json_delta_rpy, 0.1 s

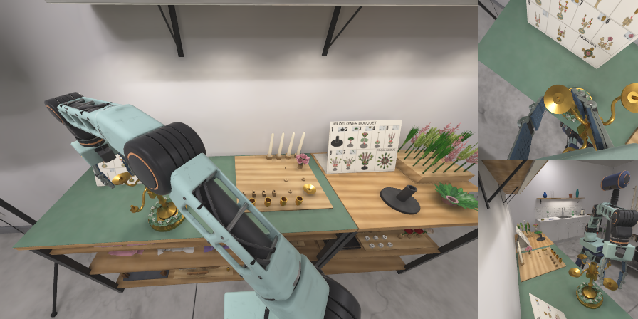R 440 558 243, 13 11 -98, 79 -62 3, 62. Base. Camera 5 131 677, 76 -3 -64, -4 -100 0

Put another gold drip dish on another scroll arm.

{"arm": {"grip": 0.58}}
